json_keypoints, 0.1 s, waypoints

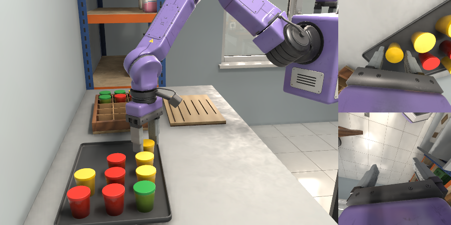R 383 -398 301, 0 0 -100, 0 100 0, 94. L 161 657 53, -1 0 -100, -39 92 0, 56. Base. Camera -525 1014 425, 79 -50 -35, -53 -85 -1
{"right": {"points": [382.6, -398.1, 421.3, 382.8, -455.1, 301.2, 382.7, -341.1, 301.3]}, "left": {"points": [161.5, 657.5, 173.4, 146.0, 691.8, 53.4, 175.4, 622.1, 53.5]}, "base": [0.0, 0.0, 0.000]}

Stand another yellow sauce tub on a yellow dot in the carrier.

{"right": {"points": [382.0, -398.8, 421.1, 382.2, -455.7, 301.1, 382.0, -341.7, 301.1]}, "left": {"points": [160.7, 656.9, 173.2, 148.6, 685.5, 53.2, 172.6, 628.6, 53.1]}, "base": [0.2, 0.0, 0.000]}
